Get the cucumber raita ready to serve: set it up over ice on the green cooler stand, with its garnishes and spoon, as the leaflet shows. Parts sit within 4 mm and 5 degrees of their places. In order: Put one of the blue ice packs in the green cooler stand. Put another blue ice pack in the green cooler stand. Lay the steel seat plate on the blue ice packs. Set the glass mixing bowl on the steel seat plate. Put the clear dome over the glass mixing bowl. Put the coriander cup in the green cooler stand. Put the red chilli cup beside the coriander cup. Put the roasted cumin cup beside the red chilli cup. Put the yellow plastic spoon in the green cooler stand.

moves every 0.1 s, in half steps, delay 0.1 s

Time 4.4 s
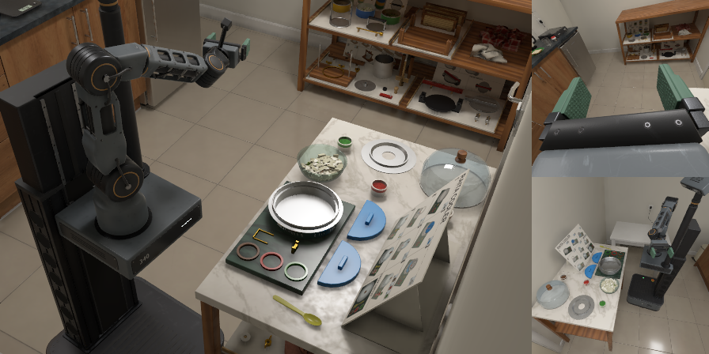C541 R483711643528507596596502472094e409676544

hold
R506504492499502501500
R513512479494508506500
R524524462491514508500
R536532445487520513496
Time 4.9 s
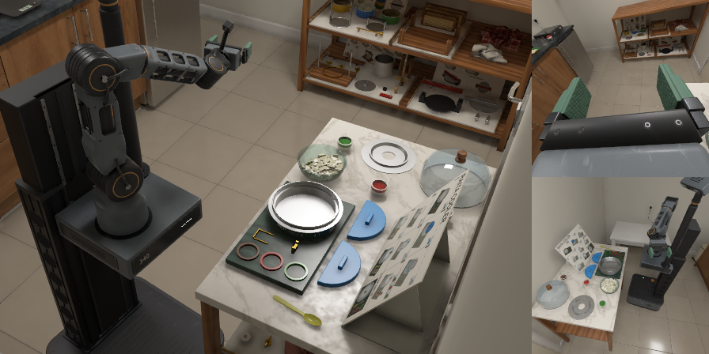C541 R486714638533511594594504466094e408676543

R543538435486524517500
R545542429486526517494
R546544427486528517500
R546544427486528517500
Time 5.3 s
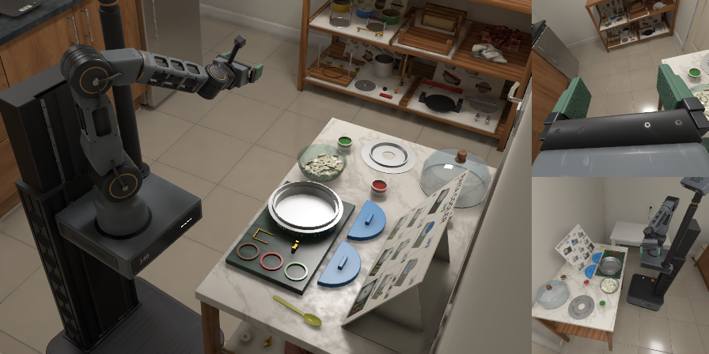C541 R496723623548526584585512448088e405676542

R546542427487530516500
R546542427487532516496
R546542427487530516500
R546542427489530514500
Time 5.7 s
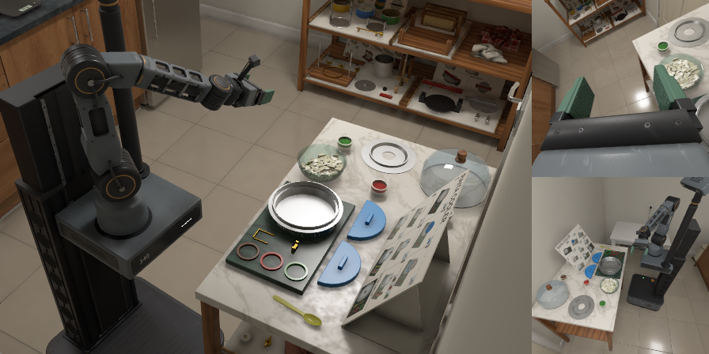C541 R506733607561541569569515430084e405676542

R546542427489532514500
R544542425490532516497
R546542424491532514500
R546544424490532513500
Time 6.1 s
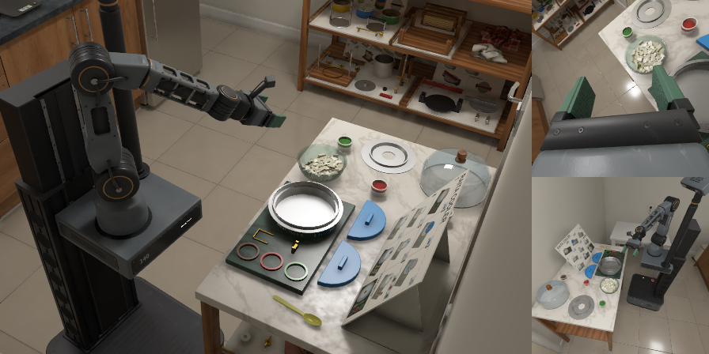C541 R515742590569552550549516414081e409676544

R547544422490532513500
R546544421491534511496
R547544420491534508500
R547546417491534508500
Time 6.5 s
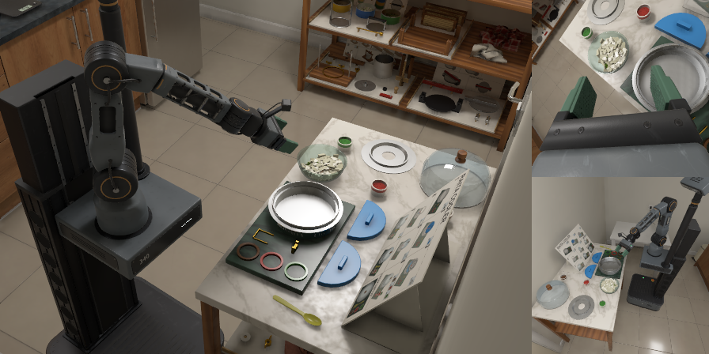C541 R526752572574561528525513404077e418677546

R548548415491534508500
R550546414491534508495
R547544417491532506500
R544542422492528503500
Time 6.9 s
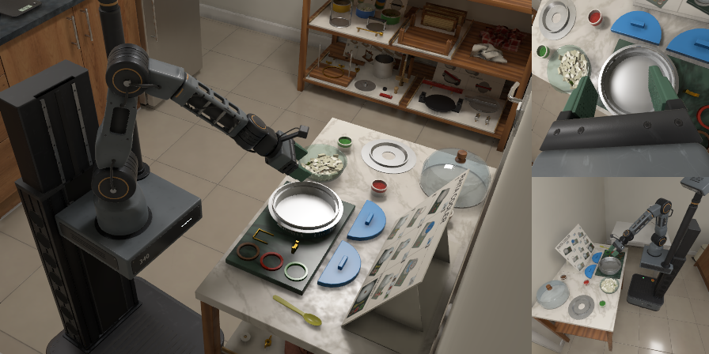C541 R536762554574567505499508400072e431679546

R543540424494528500500
R546542421494528497500
R547544417493528496496
R548544415492528494500
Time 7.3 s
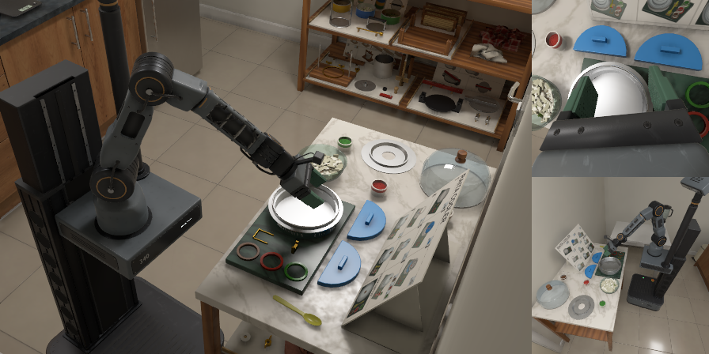C541 R546772536573567486478503402068e445684544

R548544415493526493500
R550544417494526491500
R548542418494524489496
R546540424493522487500
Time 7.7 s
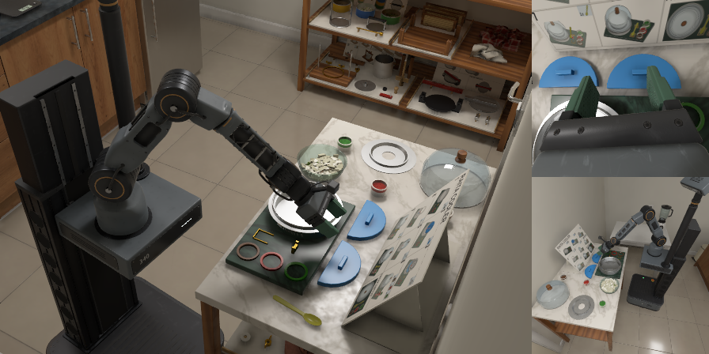C541 R557782517572561468460500408064e459694539

R536538436494518489500
R521538462497510494500
R510532484
hold
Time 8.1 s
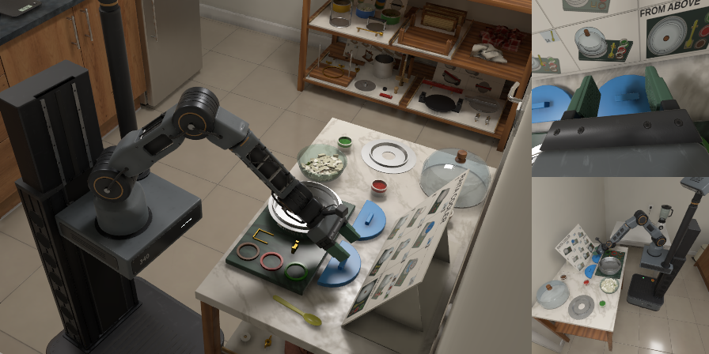C541 R562790507572557461452500412064e467702536

R500504500
hold
hold
R499514501501502501500
R496530501503502503500
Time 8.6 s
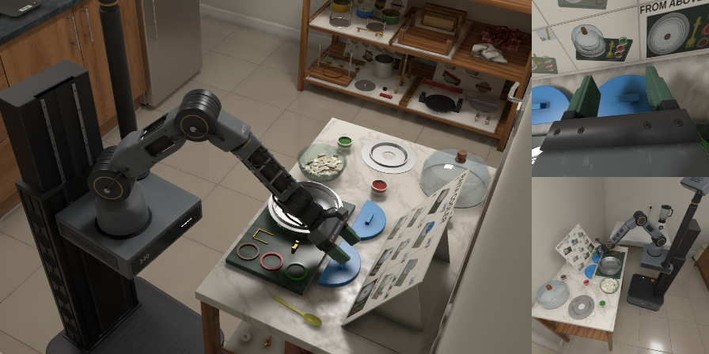C541 R562791507572557461452500412064e468702536

R497542500
R497546500503502500500
R497536500
R499522501
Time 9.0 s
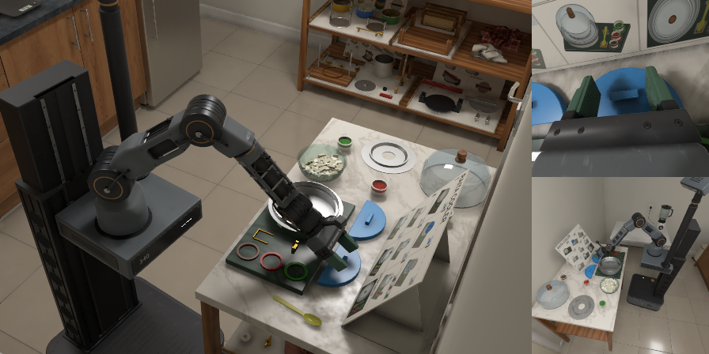C541 R562800508571559461450501413064e471707535

R500510500
hold
hold
R500506500501500501460
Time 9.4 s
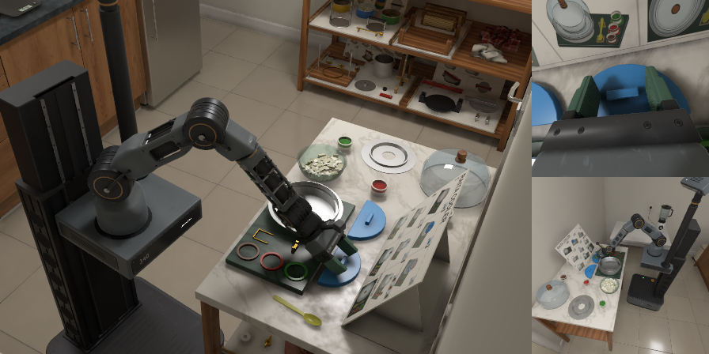C541 R562801508571558460450501413064e472707535

R500506500501500501460
R500506500501498501460
hold
R500506500503500500460
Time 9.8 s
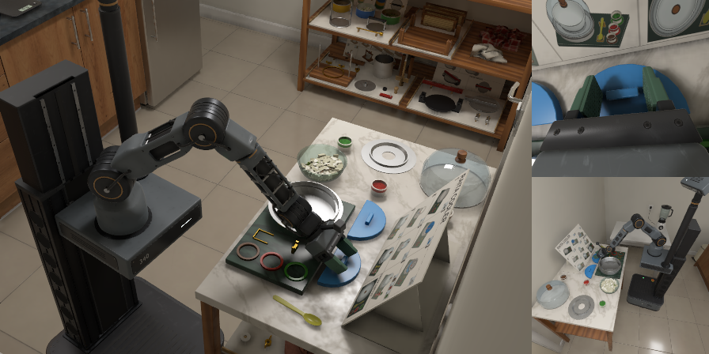C541 R561801507571558460451500413049e472707535

R500506500503500500460
R500506500503500500490
R500506500503500500490
R500506500503500500490
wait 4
R500490500
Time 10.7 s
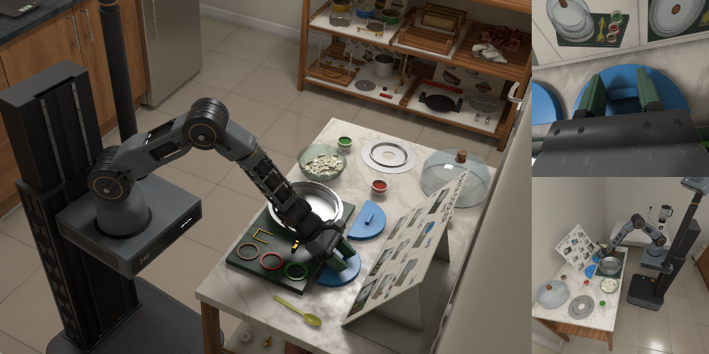C541 R561801507571558460451501413043e472707535

R499470501
R497440508
R491422520499500501500
R486422540
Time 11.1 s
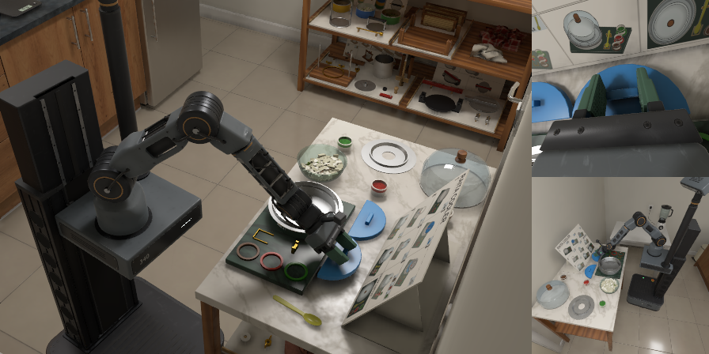C541 R561790510571559461451501413043e466700537

R480432562
R474454579499500499500
R471476590
R470492595497500500500
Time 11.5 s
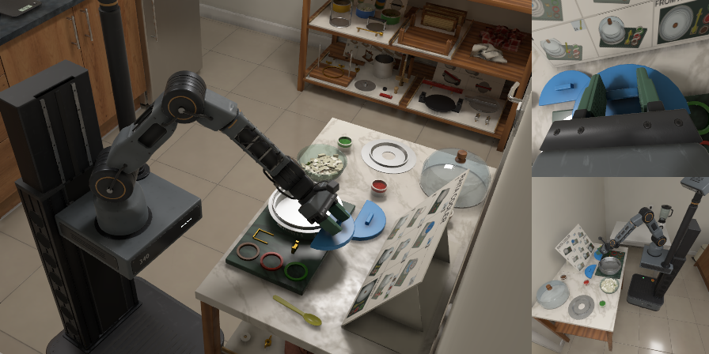C541 R555779526571558461451501413043e458693545

R469498596
R470500592499498499500
R474502582
R483514557
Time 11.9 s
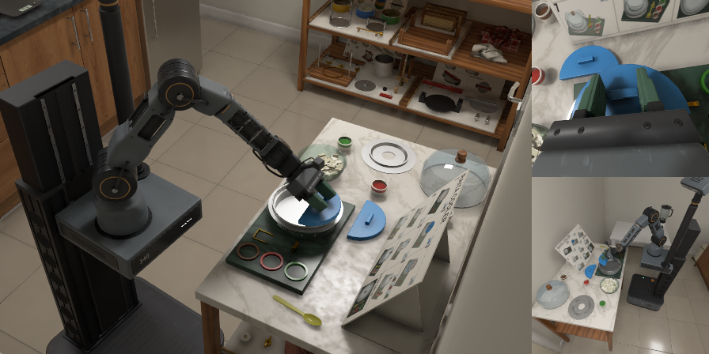C541 R549779546572557460452499412043e454691554

R491524528
R497518508
hold
R499498501
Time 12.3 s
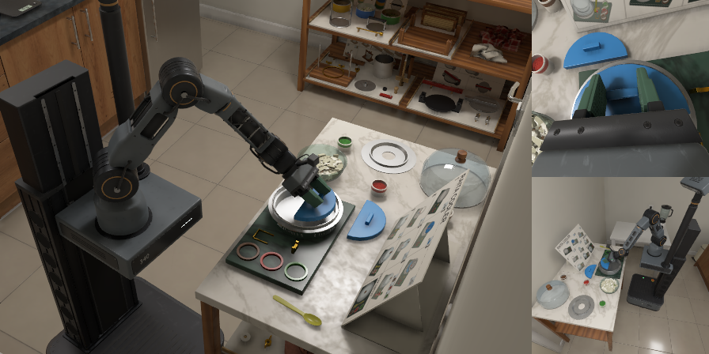C541 R547783549572557460452499412043e455692556

R500498500499500499500
hold
hold
R499514501499500501500
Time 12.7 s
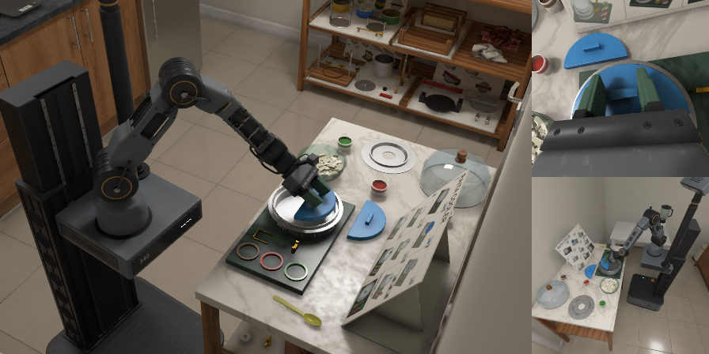C541 R547782549572557460452499413043e456692556

R500528503
R500538503
R500544500
R500540500
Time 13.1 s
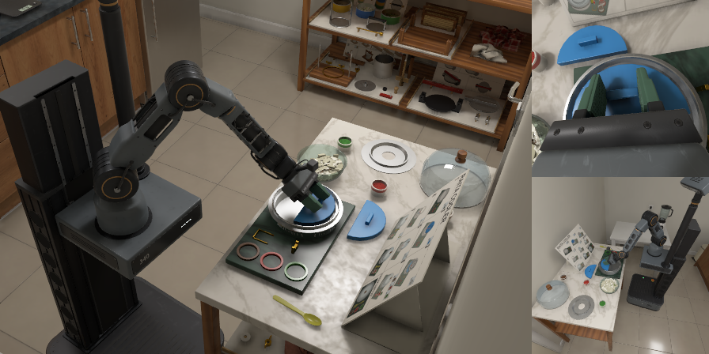C541 R547791550571557459451498413043e460696557

R500530500
R499520501
R500512500
R500506500
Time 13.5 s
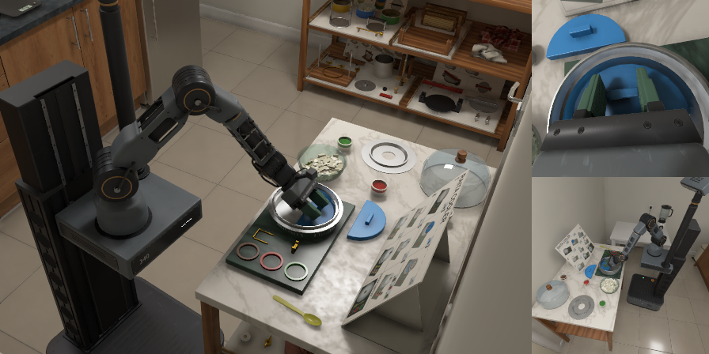C541 R547795550572557460452499413043e463699558

hold
hold
R500500500500500500500
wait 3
R500500500500500500515
hold
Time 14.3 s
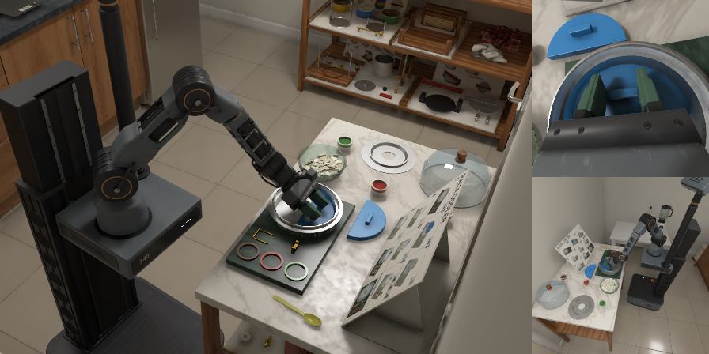C541 R547796550572557460451500413043e463699558

hold
hold
hold
hold
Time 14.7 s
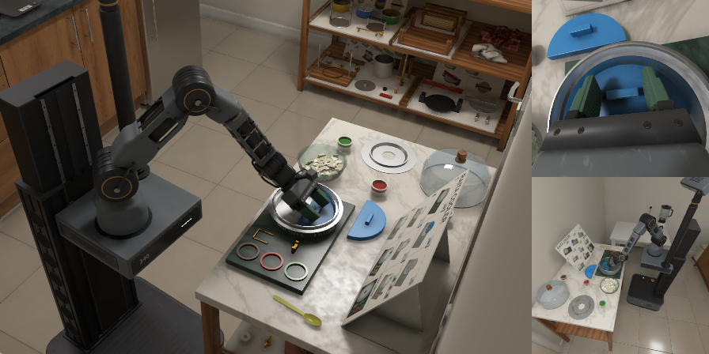C541 R547796550572557460451500413058e463699558

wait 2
R499488499496500501500
R499472499
R500456500
R499446499
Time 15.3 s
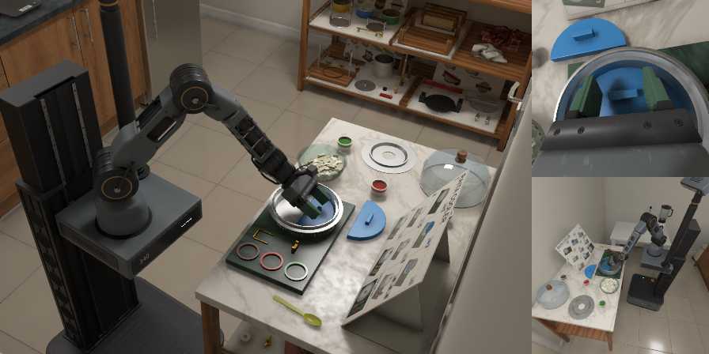C541 R547790550571557459452498413058e460696557

R499446499
R500456497500502500500
R501478499
R500494500
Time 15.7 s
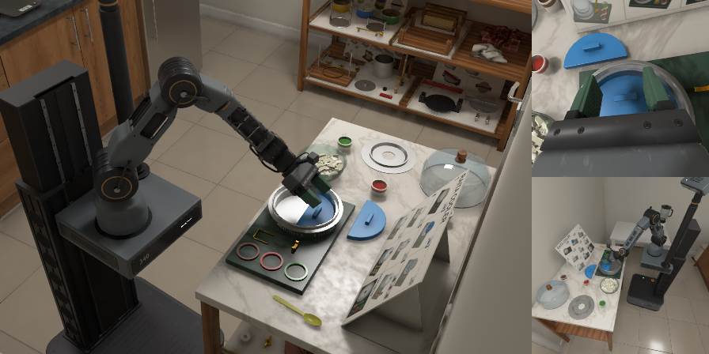C541 R547781550571557459451498413058e455692556

hold
R500500500
hold
B500500504
B500500512
B500500522
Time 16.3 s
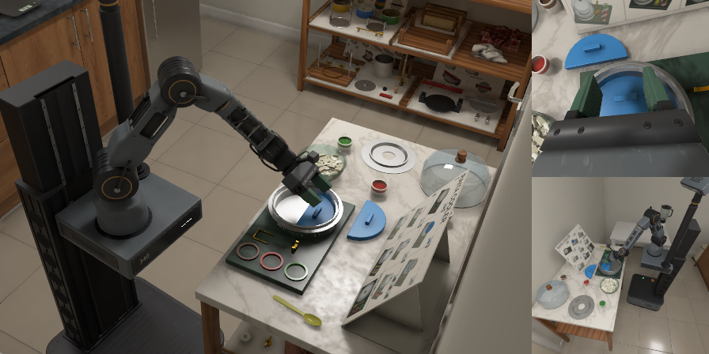C541 R547781551571557459452498413058e455692557

R500500503 B500500530
B500500537
B500500544
B500500551
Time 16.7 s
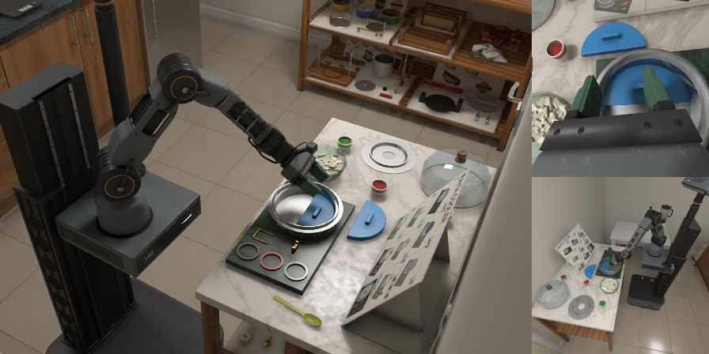C541 R547781566575557467460498408058e454692563

B500500558
R499498501 B500500563
R499498501500498500500 B500500568
B500500572
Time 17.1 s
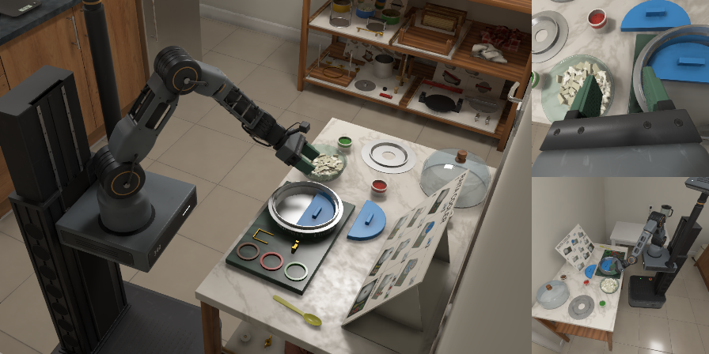C541 R542781593580557481478498402058e451691574

R500500500 B500500576
B500500579
B500500580
B500500581
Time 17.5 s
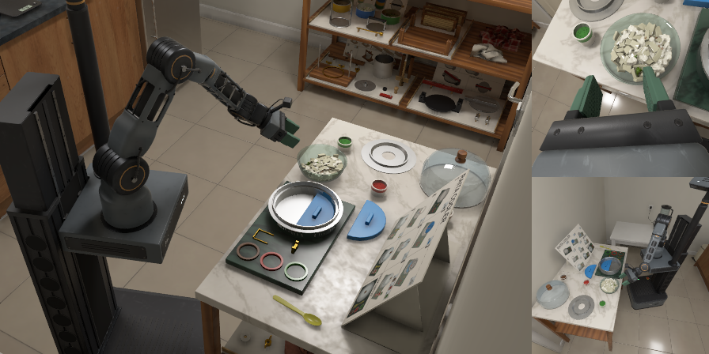C541 R528781626582557501502498400058e444691586

B500500581
B500500580
B500500578
B500500575
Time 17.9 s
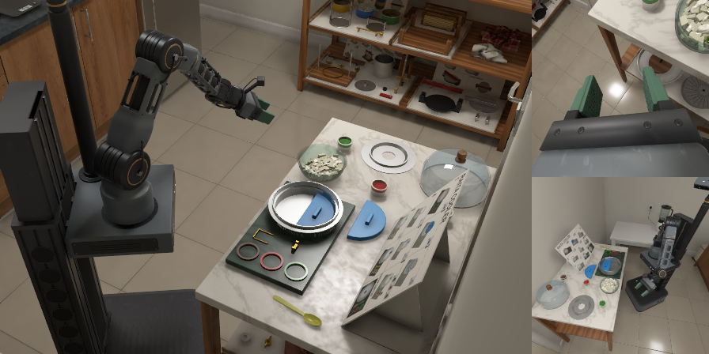C541 R506781656580557521527498404058e435691596

B500500572
B500500567
B500500562
B500500556
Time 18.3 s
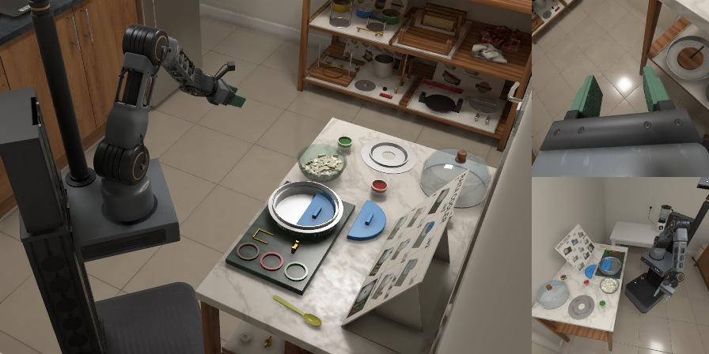C541 R482781677573557538547498412058e425691603

R501500499 B500500549
B500500542
B500500534
B500500526
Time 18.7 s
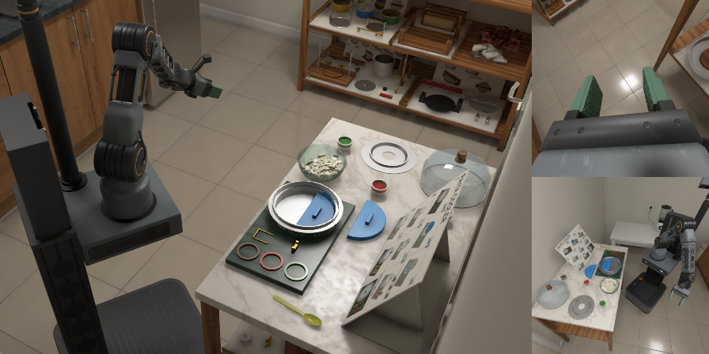C541 R463781688567557548559498419058e418691607

R501500499 B500500518
B500500510
R503500500500502500500 B502500504
B511500505
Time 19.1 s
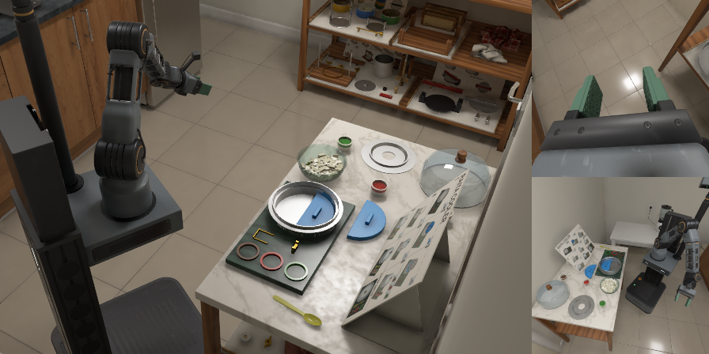C541 R456781691565557551563498422058e417691608

B524500510
B537500516
B547501520
B555501524
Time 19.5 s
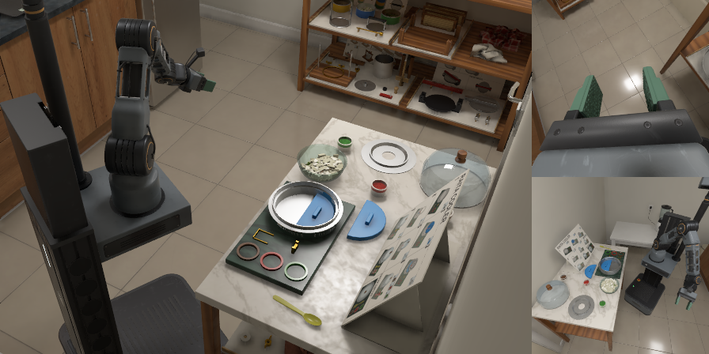C541 R462781700563557553565498424058e427692617

B559501525
B560501526
B559502526
R497500500 B554501524
